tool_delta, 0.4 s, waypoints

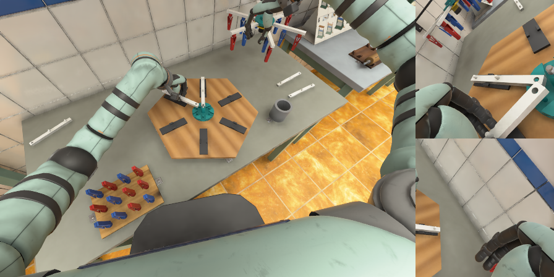R 150 297 514, -1 100 0, -72 0 69, 25, tips 12 21 104, 18 59 106, 3 59 105. L -93 474 436, 0 100 0, -49 0 -87, 10, tips 13 -27 104, 18 -49 105, 3 -49 106. Base. Camera 587, 1 88 48, 100 -2 0

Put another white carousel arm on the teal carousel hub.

R500500500500500500499t500500500i500500500m500500500 L502498505500500499490t501490497i499506498m500503499 B500500500
